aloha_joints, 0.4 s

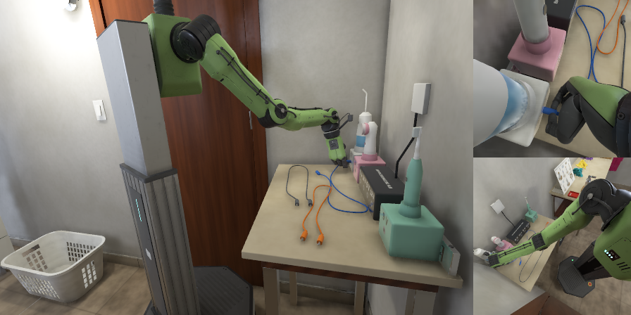R joints 33 17 52 -78 155, 603 -385 28, 65 -3 -76, -71 -38 -59, 1, tips 16 35 106, 19 56 108, 7 45 63, -10 43 56. Torso joints 814. Base. Camera -378 -828 373, 61 74 -27, 75 -65 -9
[0.577, 0.293, 0.903, -1.370, 2.706, 0.01, 0.016, 0.035, 0.106, 0.019, 0.056, 0.108, 0.007, 0.045, 0.063, -0.010, 0.043, 0.056, 0.814, 0.000, 0.000, 0.000]

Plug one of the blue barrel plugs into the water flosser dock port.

[0.613, 0.300, 0.847, -1.348, 2.693, 0.00, 0.020, 0.053, 0.096, 0.022, 0.037, 0.095, 0.007, 0.045, 0.063, -0.010, 0.043, 0.055, 0.815, 0.000, 0.000, 0.000]
